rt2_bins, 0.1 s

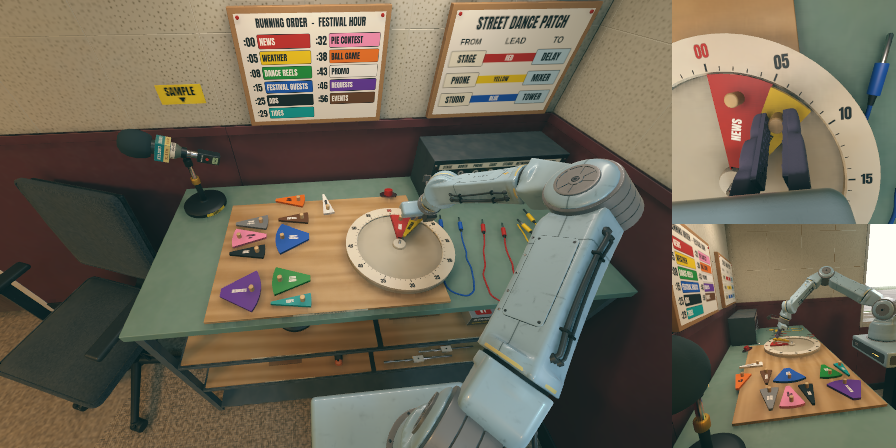R 663 -153 73, 44 2 -90, 5 -100 0, 12. Camera 21 177 702, 71 -7 -71, -9 -100 0

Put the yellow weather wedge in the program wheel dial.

0 128 128 126 128 128 126 253
